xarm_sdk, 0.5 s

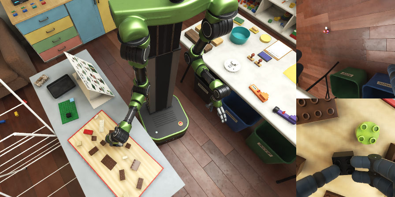R 297 -500 818, -1 -2 -100, 48 88 -2, 14, tips 0 -16 130, 12 15 131, -12 15 131. L 369 236 873, 55 3 -84, -83 -5 -55, 126, tips 0 75 145, 12 -74 147, -12 -73 147. Base. Camera 709 -360 2107, -46 13 -88, 34 94 -3
right.set_servo_cartesian([296.7, -499.6, 817.7, -178.6, 0.2, 151.5])
right.set_gripper_position(96)
right.move_thumb(0.0, -16.2, 129.7)
right.move_index(11.5, 15.1, 131.0)
right.move_middle(-11.5, 15.2, 130.7)
left.set_servo_cartesian([369.5, 235.7, 872.7, -146.7, 0.0, -86.9])
left.set_gripper_position(850)
left.move_thumb(0.0, 75.2, 145.4)
left.move_index(11.5, -74.1, 146.5)
left.move_middle(-11.5, -73.5, 146.5)
base.move(0.0, 0.0, 0.0)

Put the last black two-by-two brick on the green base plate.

right.set_servo_cartesian([199.3, -567.2, 855.2, -178.8, 0.2, 139.1])
right.set_gripper_position(0)
right.move_thumb(0.0, 4.6, 113.9)
right.move_index(11.5, -1.9, 121.0)
right.move_middle(-11.5, -0.9, 120.8)
left.set_servo_cartesian([369.3, 235.7, 872.7, -146.7, 0.0, -86.9])
base.move(0.1, 0.0, 0.0)
